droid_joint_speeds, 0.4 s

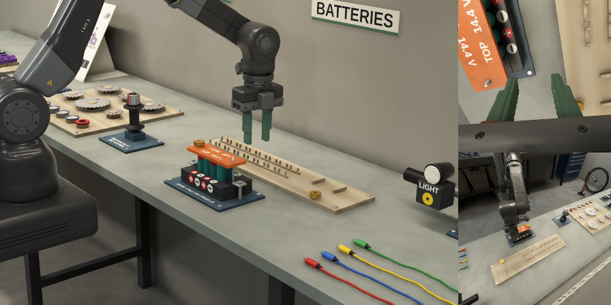R joints 15 41 82 0 57 83, 548 -194 137, 0 1 -100, 99 -14 0, 38. Torso joints 503. Camera -532 -1463 693, 58 74 -34, 79 -62 1

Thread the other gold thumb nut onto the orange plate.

[0.30, 0.51, -0.63, -0.01, 0.13, -2.30, 0.66, 0.000]
